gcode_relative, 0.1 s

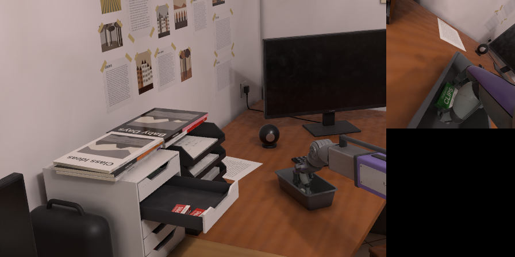R 564 -509 -7, -1 0 -100, 72 -70 0, 32, tips 16 10 123, 15 82 123, 7 33 70, -8 29 64, -17 31 56. Camera 82 1229 846, 44 -84 -31, -89 -45 -6

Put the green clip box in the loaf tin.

G91 G1 X0.2 Y-0.3 Z9.6 A0.0 B0.0 C0.0 S33.3
M100 (thumb) 0.5 -1.1 0.2
M100 (index) -0.1 1.6 0.0
M100 (ring) 1.0 -0.1 -0.9
